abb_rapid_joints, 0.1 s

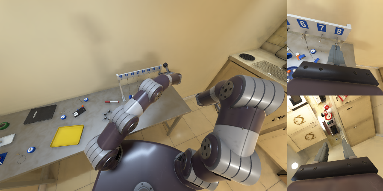R joints 13 7 31 112 64 -65 -103, 443 -461 333, 36 -91 -19, 14 25 -96, 46. L joints -35 58 3 56 109 -55 104, 680 -33 260, 76 42 -50, 48 -88 1, 2. Torso joints 763. Base. Head 9 51. Camera 18 9 783, 62 9 -78, 15 -99 0
T_ROB_R: MoveAbsJ [12.6,7.4,31.3,112.4,64.1,-64.6,-103.2], vmax, fine, tool0;
T_ROB_R: g_MoveTo 45.5;
T_ROB_L: MoveAbsJ [-34.9,58.2,3.0,55.9,109.1,-55.2,104.4], vmax, fine, tool0;
T_ROB_L: g_MoveTo 2.2;
Set_torso [763.0];
Set_base [0.0,0.0,0.0];
Set_head [8.5,51.2];

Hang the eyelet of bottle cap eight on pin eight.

T_ROB_L: MoveAbsJ [-34.8,58.4,2.9,55.7,109.2,-55.1,104.3], vmax, fine, tool0;
T_ROB_L: g_MoveTo 0.1;
Set_head [8.4,51.2];
